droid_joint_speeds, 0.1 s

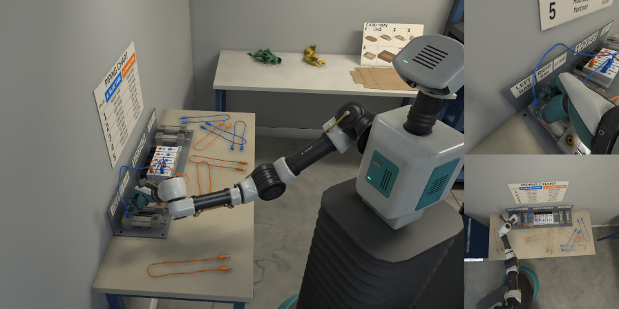R joints 44 14 44 -31 -50 110, 685 -470 936, 65 0 -76, 0 -100 0, 13, tips 15 27 124, 15 67 125, 6 43 74, -10 41 65, -22 40 59. Torso joints 399. Base. Camera 762 455 1864, -36 -70 -61, -90 45 2

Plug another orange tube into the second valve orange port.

[-0.47, 0.10, 1.28, 0.53, -0.63, -0.70, 0.86, 0.000, 0.000, 0.000, 0.000, 0.000, 0.000, 0.000, 0.000, 0.000, 0.000, 0.000, 0.000, 0.000, 0.000, 0.000, 0.000, 0.000, 0.000, 0.00]
